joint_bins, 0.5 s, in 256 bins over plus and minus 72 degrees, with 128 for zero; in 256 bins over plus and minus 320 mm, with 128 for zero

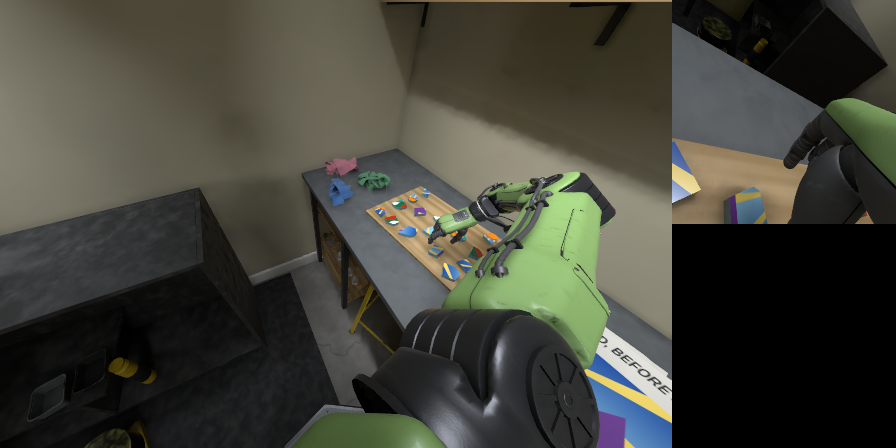R joints -59 91 45 69 43, 255 -664 84, 13 -6 -99, 61 79 4, 42, tips 15 8 124, 15 86 125, 6 44 74, -10 40 66. Torso joints 733. Base. Head -40 45. Camera 100 -72 674, 55 -44 -71, -64 -77 -2

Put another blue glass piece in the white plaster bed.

128 128 128 129 128 112 128 128 128 128 128 128 128 128 128 128 128 128 117 128 128 128 128 128
